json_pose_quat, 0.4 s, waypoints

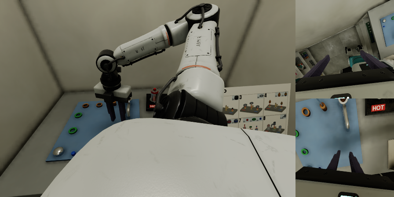R 286 -457 981, 0 0 -100, -100 7 0, 37. L 316 198 1378, 0 0 -100, 0 -100 0, 128. Base. Head -79 37. Camera 86 -86 1391, 15 -79 -60, -98 -18 0
{"right": {"position": [0.286, -0.457, 0.981], "rotation": [0.001, -0.680, 0.733, -0.001], "gripper": 0.037}, "left": {"position": [0.316, 0.198, 1.378], "rotation": [0.001, 1.000, 0.000, 0.000], "gripper": 0.128}, "base": [0.000, 0.000, 0.000], "head": [-1.387, 0.640]}

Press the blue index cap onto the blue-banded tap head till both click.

{"right": {"position": [0.287, -0.456, 0.982]}, "left": {"position": [0.316, 0.199, 1.378]}, "base": [0.000, 0.000, 0.131]}
